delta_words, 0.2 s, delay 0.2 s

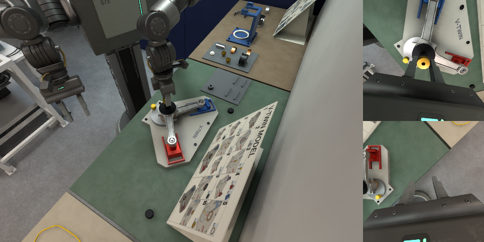R -359 506 401, 19 91 -36, -88 0 -47, 44. L -72 566 520, 0 100 0, 32 0 -95, 31. Base. Camera 705, -2 81 59, 100 3 0

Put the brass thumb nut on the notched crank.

R right 2 tipaway 0 L left 1 down 4 near 1 ccw 1 close 30 B500500500
